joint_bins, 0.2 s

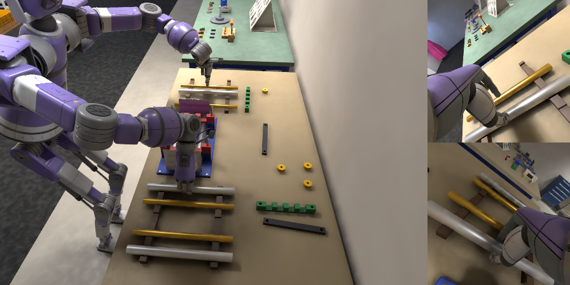R joints 105 30 -110 77 64 -94 144, 545 -249 33, 0 0 -100, 0 -100 0, 11, tips 15 27 125, 15 63 125, 6 43 73, -10 41 65. L joints 105 47 -99 82 56 -97 128, 546 363 90, -1 0 -100, -1 -100 0, 22, tips 15 -21 124, 15 -73 126, 7 -43 74, -10 -40 66. Torso joints 445. Base. Camera 671 -819 784, -6 73 -68, 100 8 0

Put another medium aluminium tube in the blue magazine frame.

137 133 132 140 130 118 125 0 129 133 126 129 124 126 128 128 127 128 128 127 128 128 128 128 128 128 128 60 128 128 128 128 128 128 128 128 128 128 128 128 128 128 128 128
